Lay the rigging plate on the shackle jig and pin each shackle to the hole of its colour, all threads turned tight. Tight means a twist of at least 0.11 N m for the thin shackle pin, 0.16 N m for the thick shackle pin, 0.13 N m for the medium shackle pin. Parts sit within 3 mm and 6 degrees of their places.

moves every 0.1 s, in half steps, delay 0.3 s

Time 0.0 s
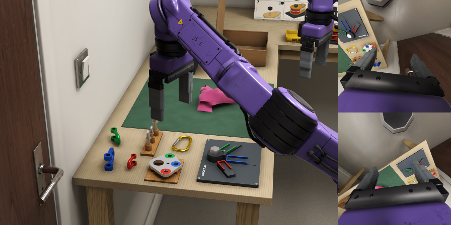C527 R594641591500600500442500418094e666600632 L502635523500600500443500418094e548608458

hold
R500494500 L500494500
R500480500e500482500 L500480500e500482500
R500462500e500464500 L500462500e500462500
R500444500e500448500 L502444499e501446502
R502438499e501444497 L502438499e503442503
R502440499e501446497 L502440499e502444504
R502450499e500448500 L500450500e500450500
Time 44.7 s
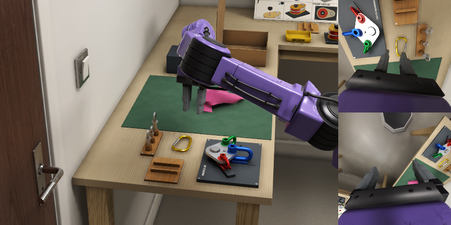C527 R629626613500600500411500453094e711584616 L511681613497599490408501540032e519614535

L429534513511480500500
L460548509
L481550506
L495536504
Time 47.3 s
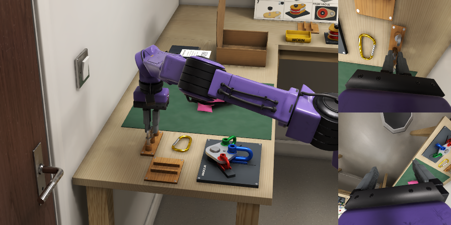C527 R628626613500600500412500453094e711584616 L487699616500600500402500519004e519625541

L500472500e498496495
L504442498500498500500
L517416488498490501500
L536414473498478501500
L562434453496462502500
L584456437496446502500e490456422
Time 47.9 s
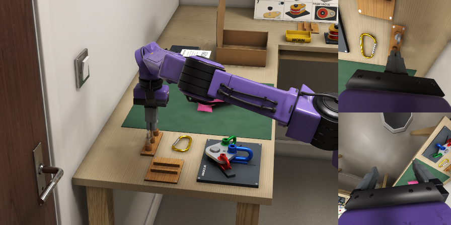C527 R628626613500600500412500453094e711584616 L487695616500600500402500518004e518624540

L603476422494434501500e492462416
L617482412493426499500e495468413
L624486409493422499500e501468417
L626486408493422499500e504474424
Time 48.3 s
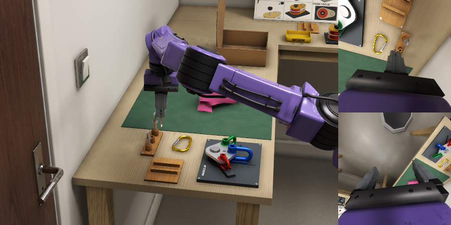C527 R629626613500600500411500453094e711584616 L496683610498600499400498499004e517615530

L621486412493424499500
L609490420492432497500
L588504436494444496500
L564522452494460496500
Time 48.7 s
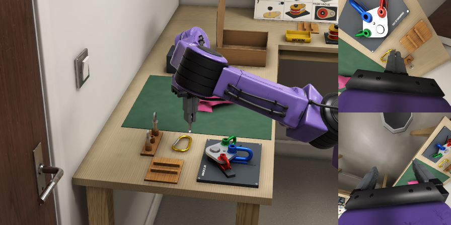C527 R628626613500600500411500453094e711584616 L517680595499600496411497455004e517609515

L538536472497476497500e496512491
L519542488497488499500
L507532497
hold
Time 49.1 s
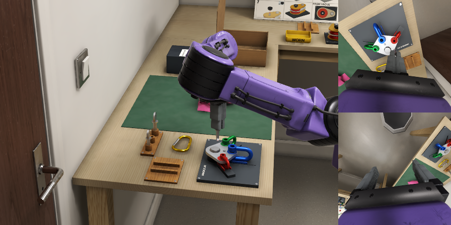C527 R629626613500600500412500453094e711584616 L534680583502600493433496426004e518607506

hold
hold
hold
hold
